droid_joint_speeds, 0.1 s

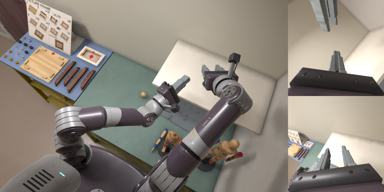R joints 16 12 -8 70 -141 -67 -48, 535 -187 662, 71 41 -57, 50 -86 0, 38. L joints -45 12 -3 117 35 -50 91, 506 -118 579, 94 -32 14, -4 -50 -86, 0. Torso joints 766. Base. Camera 55 -173 1284, 39 21 -90, 49 -87 0

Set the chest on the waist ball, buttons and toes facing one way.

[0.00, 0.00, 0.00, 0.00, 0.00, 0.00, 0.00, 0.60, 0.08, -0.28, 0.11, 0.41, -0.24, -0.15, -0.01, 1.00, 0.000, 0.000, 0.000, 0.00]
